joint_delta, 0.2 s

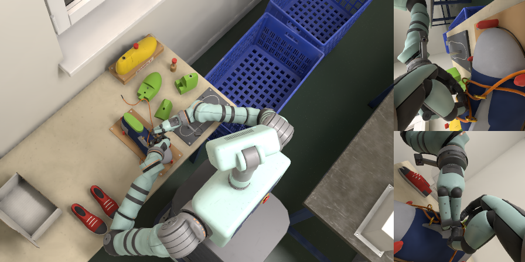R joints 13 34 -30 119 79 -38 -32, 399 -32 885, 34 55 -76, 27 72 64, 8, tips 14 25 91, 15 54 92, 5 37 62. L joints 33 33 -55 124 40 -57 -30, 391 -27 870, 74 -21 -64, 28 96 1, 0, tips 15 -31 91, 16 -42 92, 5 -37 57. Torso joints 253. Base. Camera 39 414 2436, 15 -34 -93, -74 -66 12

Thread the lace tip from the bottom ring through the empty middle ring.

R500495494487503509481499t500500499i500500500m500500500 Lt500495497i501505498m500500500 B500500500
